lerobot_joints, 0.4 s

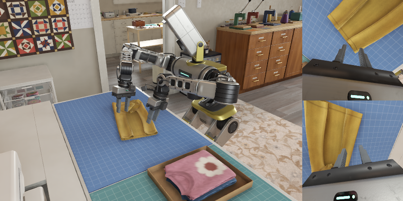R joints 112 11 -103 82 103 -79 -35, 497 5 870, 20 5 -98, 95 23 21, 38. L joints 112 48 -101 126 90 -74 12, 400 129 842, 29 -14 -95, -88 -42 -21, 38. Torso joints 228. Base. Camera 865 993 1395, -43 -80 -42, -87 49 -3
{"right_j1.pos": 112.2, "right_j2.pos": 11.4, "right_j3.pos": -102.7, "right_j4.pos": 81.7, "right_j5.pos": 102.8, "right_j6.pos": -78.6, "right_j7.pos": -35.0, "right_grip.pos": 35, "left_j1.pos": 111.7, "left_j2.pos": 48.3, "left_j3.pos": -101.3, "left_j4.pos": 125.7, "left_j5.pos": 89.9, "left_j6.pos": -74.2, "left_j7.pos": 12.3, "left_grip.pos": 35, "t1.pos": 227.6, "forward.pos": 0.0, "left.pos": 0.0, "turn_left.pos": 0.0}

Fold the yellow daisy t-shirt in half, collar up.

{"right_j1.pos": 109.0, "right_j2.pos": 3.3, "right_j3.pos": -102.7, "right_j4.pos": 70.2, "right_j5.pos": 103.3, "right_j6.pos": -79.3, "right_j7.pos": -51.9, "right_grip.pos": 37, "left_j1.pos": 110.7, "left_j2.pos": 46.7, "left_j3.pos": -102.1, "left_j4.pos": 126.2, "left_j5.pos": 88.8, "left_j6.pos": -75.0, "left_j7.pos": 25.0, "left_grip.pos": 35, "t1.pos": 227.9, "forward.pos": -0.1, "left.pos": 0.0, "turn_left.pos": 0.0}
